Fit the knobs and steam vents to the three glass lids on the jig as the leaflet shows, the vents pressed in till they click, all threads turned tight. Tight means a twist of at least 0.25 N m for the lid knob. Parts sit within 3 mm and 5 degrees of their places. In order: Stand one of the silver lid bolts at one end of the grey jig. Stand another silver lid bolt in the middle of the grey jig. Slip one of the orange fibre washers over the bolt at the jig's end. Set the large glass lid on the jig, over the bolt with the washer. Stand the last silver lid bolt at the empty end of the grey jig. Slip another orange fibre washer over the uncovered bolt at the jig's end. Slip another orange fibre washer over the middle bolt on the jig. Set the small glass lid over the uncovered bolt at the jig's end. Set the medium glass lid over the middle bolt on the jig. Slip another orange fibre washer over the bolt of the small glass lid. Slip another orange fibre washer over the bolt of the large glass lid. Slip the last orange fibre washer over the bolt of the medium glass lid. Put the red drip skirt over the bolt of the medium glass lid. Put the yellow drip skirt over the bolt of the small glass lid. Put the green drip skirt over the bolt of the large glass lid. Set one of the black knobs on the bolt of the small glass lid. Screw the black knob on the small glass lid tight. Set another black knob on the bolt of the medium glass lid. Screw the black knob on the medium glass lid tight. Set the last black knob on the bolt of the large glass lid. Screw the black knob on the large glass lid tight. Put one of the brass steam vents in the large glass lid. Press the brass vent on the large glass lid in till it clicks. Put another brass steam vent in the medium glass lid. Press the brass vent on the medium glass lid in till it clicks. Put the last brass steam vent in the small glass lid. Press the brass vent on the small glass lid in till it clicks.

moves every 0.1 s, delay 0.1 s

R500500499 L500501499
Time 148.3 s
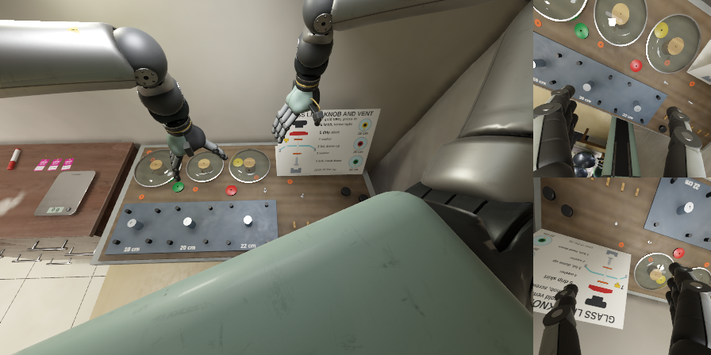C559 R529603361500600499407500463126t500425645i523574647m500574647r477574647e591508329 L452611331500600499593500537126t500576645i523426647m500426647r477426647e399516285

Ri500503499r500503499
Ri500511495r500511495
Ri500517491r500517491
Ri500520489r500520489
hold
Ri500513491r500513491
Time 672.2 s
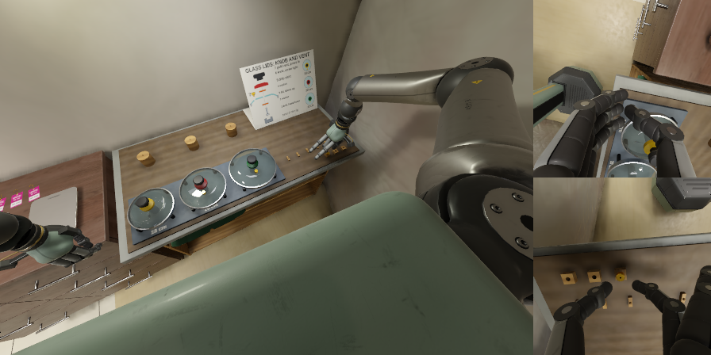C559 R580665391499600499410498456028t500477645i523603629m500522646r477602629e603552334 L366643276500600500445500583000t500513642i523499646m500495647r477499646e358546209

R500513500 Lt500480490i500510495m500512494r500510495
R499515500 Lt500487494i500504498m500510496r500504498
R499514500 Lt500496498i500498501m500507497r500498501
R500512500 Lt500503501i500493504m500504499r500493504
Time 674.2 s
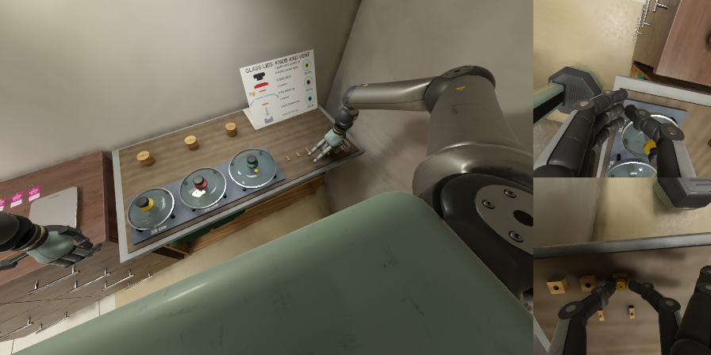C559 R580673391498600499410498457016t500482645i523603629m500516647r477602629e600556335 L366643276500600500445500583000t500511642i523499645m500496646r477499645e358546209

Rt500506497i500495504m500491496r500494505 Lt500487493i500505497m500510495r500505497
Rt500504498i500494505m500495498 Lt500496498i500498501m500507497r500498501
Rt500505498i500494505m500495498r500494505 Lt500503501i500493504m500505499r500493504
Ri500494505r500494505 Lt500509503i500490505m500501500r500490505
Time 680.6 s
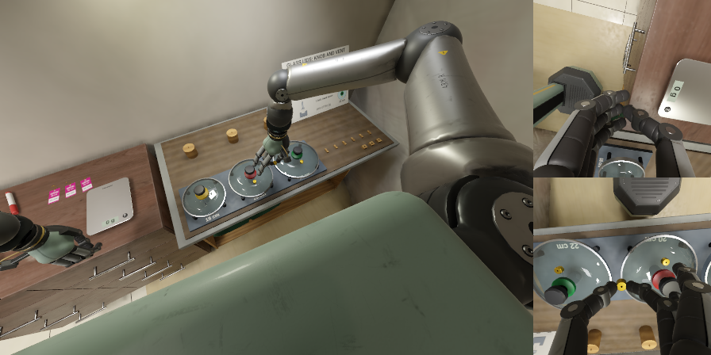C559 R508643355499600500410499456011t500484645i523578645m500513646r477578645e576543346 L366644276500600500445500583000t500511642i523499645m500494647r477499645e358546209

R455502475e456499506 Lt500485493i500508497m500510495r500508497
R456502475 Lt500478489i500511495m500513494r500511495
R457503476 Lt500482491m500511495
R460504479 Lt500491495i500501499m500508496r500501499
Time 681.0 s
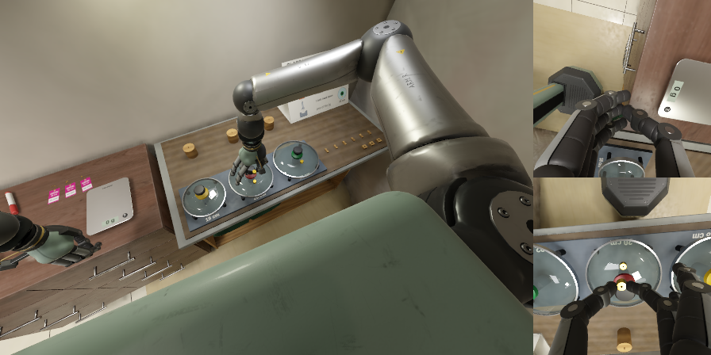C559 R488643344499600500410499456011t500484645i523578645m500513646r477578645e557544349 L366644276500600500445500583000t500507641i523504643m500496646r477504643e358546209

R462504479 Lt500500499i500495502m500506497r500495502
R463505479 Lt500506502i500491504m500503499r500491504
R464505480500500501500e462502492 Lt500509503i500491504m500501500r500491504
R463505479e459494489 Li500494503r500494503
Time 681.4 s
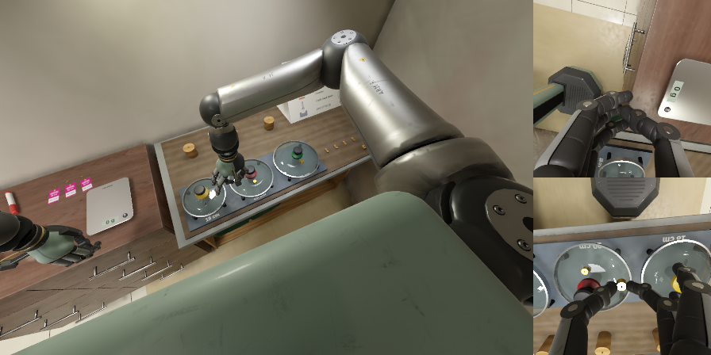C559 R471645336499600500410499457011t500484645i523578645m500513646r477578645e539547347 L366644276500600500445500583000t500507641i523504643m500494647r477503643e358546209

R463505480e459492487 Lt500502500i500498501m500502499r500498501
R464504481e461499485 Lt500490496i500505498m500507497r500505498
R465506480e463504484 Lt500480490i500510495m500512494r500510495
R466507481 Lt500480489i500511495m500512494r500511495
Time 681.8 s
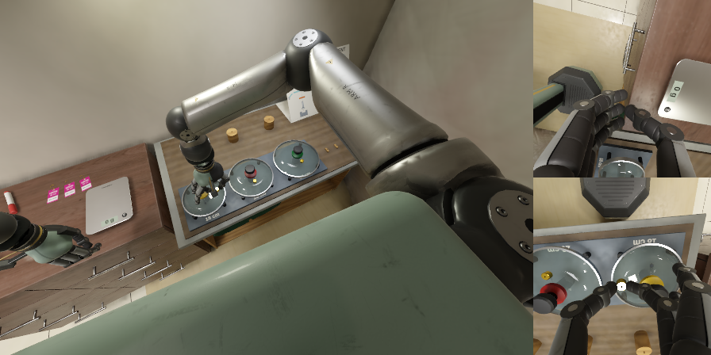C559 R454646327498600500410498457011t500484645i523578645m500513646r477578645e521545342 L366643276500600500445500583000t500511642i523499645m500496646r477499645e358546209

R472508484 Lt500487494i500505498m500510496r500505498
R485509491 Lt500496498i500498501m500508497r500498501
R497509497 Lt500503501i500493504m500505499r500493504
R502505500 Lt500509503i500490505m500501500r500490505
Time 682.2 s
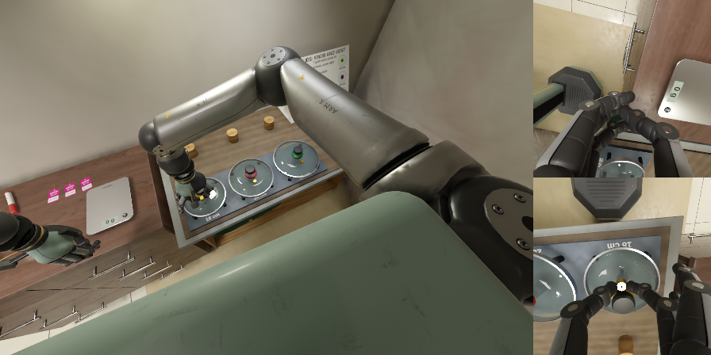C559 R442650321499600500410499457011t500484645i523578645m500513646r477578645e509548336 L366644276500600500445500583000t500505640i523507642m500494647r477507641e359546209

R502502500
hold
Lt500496499i500502499m500505498r500502499
Lt500485493i500508496m500510495r500508496
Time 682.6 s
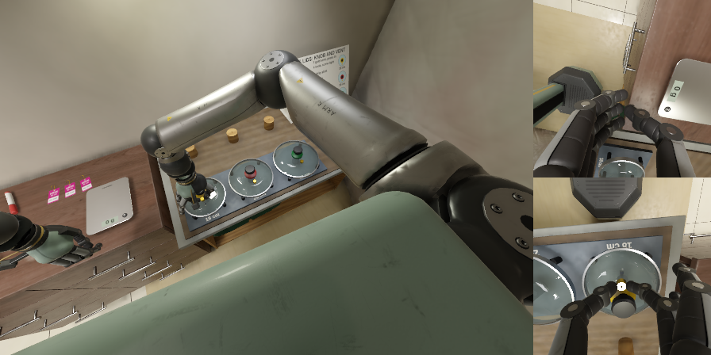C559 R442651321498600500410498457011t500484645i523578645m500513646r477578645e509549336 L366643276500600500445500583000t500512643i523498646m500494647r477498646e358546209

R501500500 Lt500479489i500511494m500513493r500512494
Lt500483490m500511494r500508495
Lt500492495i500501499m500509496r500501499
Lt500500499i500495503m500506498r500495503
